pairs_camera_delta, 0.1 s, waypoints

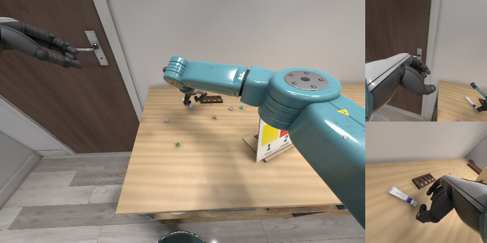R 52 -88 567, -10 53 84, 90 -32 31, 18, tips 17 24 107, 17 70 108, 6 44 74. L -258 -148 283, 55 5 83, 56 71 -42, 32, tips 15 -23 124, 24 -71 125, 7 -70 125. Base. Head 3 47. Camera 1201, 0 -68 -73

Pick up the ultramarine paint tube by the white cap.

R: position x=+0 y=+0 z=+0 rotation rx=+0.5 ry=-0.2 rz=+0.2 thumb thumb_x=+0 thumb_y=+0 thumb_z=+0 index index_x=+0 index_y=+0 index_z=+0 middle middle_x=+0 middle_y=+0 middle_z=+0 | L: grip=+1 thumb thumb_x=+0 thumb_y=+0 thumb_z=+0 index index_x=+0 index_y=+0 index_z=+0 middle middle_x=-1 middle_y=+1 middle_z=-1 | base forward=+0 left=+0 turn_left=+0.0
